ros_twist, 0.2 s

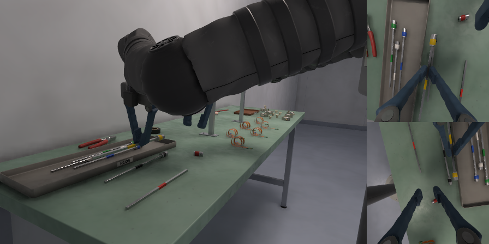R 507 -38 925, 4 26 -96, 99 -10 2, 32. L 619 72 878, 12 -23 -97, -98 11 -15, 4. Camera 189 665 1067, 44 -88 -18, -89 -46 4

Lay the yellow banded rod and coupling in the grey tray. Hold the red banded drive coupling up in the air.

right_twist: {linear: {x: 0.000, y: 0.000, z: 0.000}, angular: {x: 0.00, y: 0.00, z: 0.00}}
right_gripper: {position: 0.032}
left_twist: {linear: {x: 0.185, y: -0.021, z: -0.059}, angular: {x: -0.06, y: -0.29, z: -0.01}}
left_gripper: {position: 0.000}
